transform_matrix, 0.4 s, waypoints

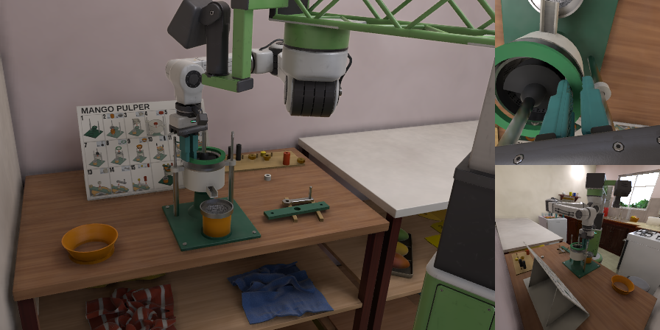R 675 41 205, -1 0 -100, 20 98 0, 14. Base. Camera -175 910 703, 55 -74 -40, -79 -61 4
matrix: -0.980 0.198 -0.006 0.675 0.198 0.980 0.004 0.041 0.006 0.003 -1.000 0.205; gripper: 0.014
base: 0.000 0.000 0.000

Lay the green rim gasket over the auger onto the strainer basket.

matrix: -0.980 0.198 -0.006 0.675 0.198 0.980 0.003 0.041 0.006 0.002 -1.000 0.197; gripper: 0.000
